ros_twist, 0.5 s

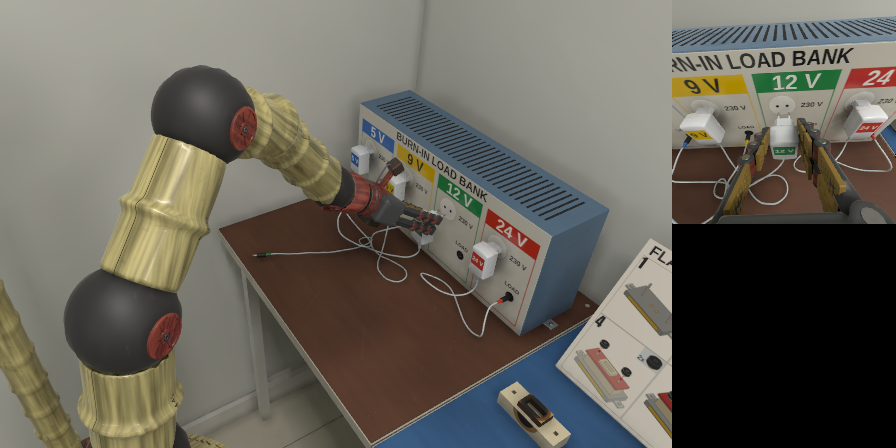R 745 158 172, 81 -14 -56, -17 -99 -1, 42. Base. Camera -22 -417 883, 53 59 -62, 75 -66 1

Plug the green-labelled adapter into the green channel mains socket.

twist: {linear: {x: 0.019, y: -0.001, z: 0.002}, angular: {x: -0.02, y: 0.01, z: 0.00}}
gripper: {position: 0.030}
cmd_vel: {linear: {x: 0.000, y: 0.000}, angular: {z: 0.000}}
